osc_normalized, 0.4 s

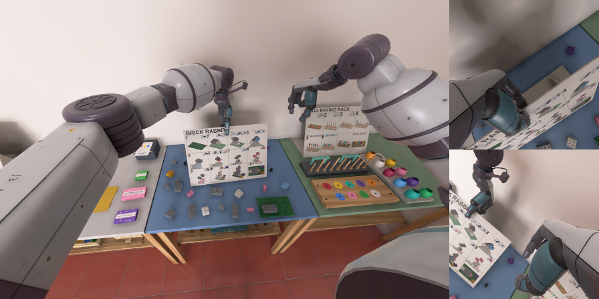R 594 -478 391, 0 0 -100, 100 1 0, 24, tips 21 27 153, 22 89 155, 9 54 92. L 749 -236 249, -58 13 -80, -78 20 60, 0, tips 21 -49 152, 29 -67 153, 5 -66 154. Base. Camera 169 -27 711, 69 -23 -69, -32 -95 0

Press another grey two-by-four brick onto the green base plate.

[0.000, 0.000, 0.000, 0.000, 0.000, 0.000, 0.60, 0.000, 0.000, 0.000, 0.000, 0.000, 0.000, 0.000, 0.000, 0.000, -0.004, -0.001, -0.008, 0.000, 0.000, 0.000, 0.99, 0.000, 0.000, 0.000, 0.000, 0.000, 0.000, 0.000, 0.000, 0.000, 0.000, 0.000, 0.000]
